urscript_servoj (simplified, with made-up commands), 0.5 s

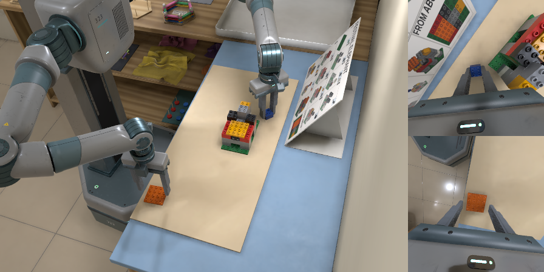R joints 95 70 -108 124 -97 78 -46, 466 -387 50, 0 0 -100, 98 19 0, 78. L joints 86 19 -98 80 88 -80 24, 674 72 25, 0 0 -100, -61 -79 0, 30. Torso joints 646. Camera 1011 -942 1142, -34 56 -76, 90 43 -8
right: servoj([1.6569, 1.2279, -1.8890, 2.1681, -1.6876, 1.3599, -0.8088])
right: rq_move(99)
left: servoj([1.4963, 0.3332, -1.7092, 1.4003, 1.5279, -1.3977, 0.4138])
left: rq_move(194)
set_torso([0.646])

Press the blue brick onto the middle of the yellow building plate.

left: servoj([1.5496, 0.3429, -1.6756, 1.4243, 1.5675, -1.4578, 0.4204])
left: rq_move(214)
